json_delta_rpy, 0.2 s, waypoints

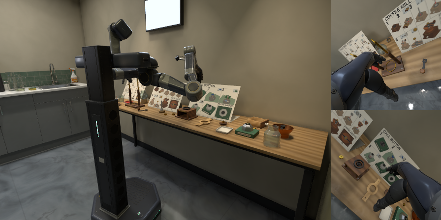R 382 -383 319, 0 0 -100, 100 0 0, 96, tips 15 -12 123, 21 106 124, 4 106 125, -13 107 122, -28 104 102. L 477 330 285, 0 0 -100, -100 0 0, 96, tips 15 12 123, 21 -106 124, 4 -106 125, -13 -107 122, -28 -104 102. Base. Camera -825 -854 473, 83 49 -27, 50 -87 -3

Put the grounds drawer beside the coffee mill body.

{"right": {"position": {"x": -0.4, "y": -0.9, "z": -0.3}, "rotation": {"roll": 0.1, "pitch": -0.1, "yaw": 0.0}}, "left": {"position": {"x": -0.4, "y": -0.9, "z": 0.5}, "rotation": {"roll": 0.1, "pitch": -0.1, "yaw": 0.0}}, "base": {"forward": 10.4, "left": -38.7, "turn_left": -5.6}}
